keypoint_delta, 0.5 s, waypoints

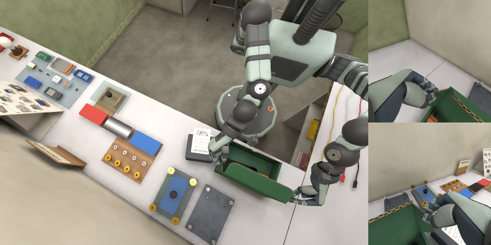R 93 616 70, 20 74 -64, -98 16 -12, 0, tips 13 34 104, 19 44 105, 6 44 105, -8 36 47. L 313 616 -49, -71 67 -23, -55 -33 76, 0, tips 10 -32 103, 19 -39 104, 4 -45 106, -9 -36 47. Base. Camera 809, -6 94 34, 100 6 0

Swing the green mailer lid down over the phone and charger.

R512504507508490493508494495t503527486i497486493m498487492r500500500 L492499521500502502500502502t507473486i496513493m501514492r500501501 B500500500
